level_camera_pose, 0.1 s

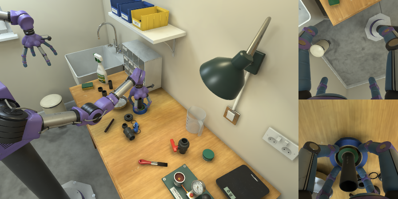R -77 925 1011, 0 100 1, -29 1 -96, 77, tips 0 -46 179, 49 0 178, 0 51 178, -50 0 179. L -778 619 1173, 0 100 0, 78 0 -63, 195, tips 0 110 179, 110 0 179, 0 -110 179, -110 0 179. Camera 968, 0 65 76, 100 1 0
R481731503500600501471501404077t500500500i500500500m500500500r500500500 L305655543500600500578500437195t500500500i500500500m500500500r500500500

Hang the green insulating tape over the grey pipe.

R481731503500600501471501404074i498500500m500496501r503500501
